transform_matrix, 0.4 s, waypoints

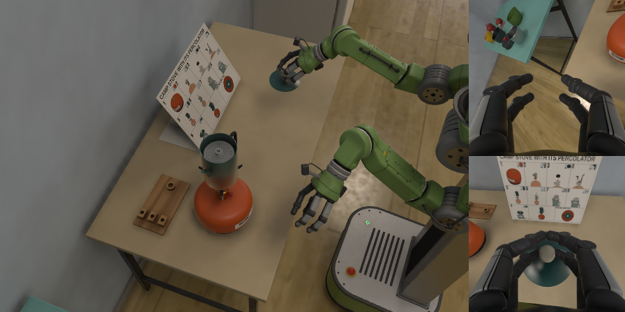R 622 -156 291, 71 13 -69, 19 -98 1, 0, tips 18 -8 143, 18 6 143, -18 19 147, -18 -19 146. L 356 368 328, 26 70 -67, 43 -70 -57, 44, tips 19 30 146, 18 -30 147, -18 -30 147, -18 30 147. Base. Camera 271 892 1382, 27 -50 -83, -90 -43 -3
right matrix: 0.673 0.190 0.715 0.622 0.134 -0.982 0.134 -0.156 0.727 0.005 -0.686 0.291; gripper: 0.000; thumb: 0.018 -0.008 0.143; index: 0.018 0.006 0.143; middle: -0.018 0.019 0.147; ring: -0.018 -0.019 0.146
left matrix: 0.863 0.431 0.263 0.356 0.138 -0.702 0.699 0.368 0.486 -0.567 -0.666 0.328; gripper: 0.044; thumb: 0.019 0.030 0.146; index: 0.018 -0.030 0.147; middle: -0.018 -0.030 0.147; ring: -0.018 0.030 0.147
base: 0.000 0.000 0.000

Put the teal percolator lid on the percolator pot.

right matrix: 0.630 0.403 0.663 0.631 0.279 -0.915 0.292 -0.032 0.725 0.001 -0.689 0.362; thumb: 0.019 -0.007 0.143; index: 0.018 0.005 0.142; middle: -0.018 0.005 0.142; ring: -0.018 -0.005 0.141
left matrix: 0.863 0.431 0.263 0.356 0.139 -0.703 0.698 0.368 0.486 -0.565 -0.666 0.328; middle: -0.018 -0.029 0.147; ring: -0.018 0.029 0.147
